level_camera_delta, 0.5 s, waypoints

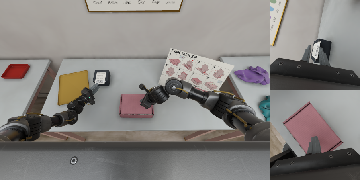R 46 698 333, -37 89 25, 46 -6 89, 0. L -279 730 472, 50 12 86, 0 99 -14, 26. Base. Head 0 59. Camera 830, 0 86 52, 100 0 0

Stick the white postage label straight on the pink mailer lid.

R542487544487447473501 L500512498500499500500 B500500500
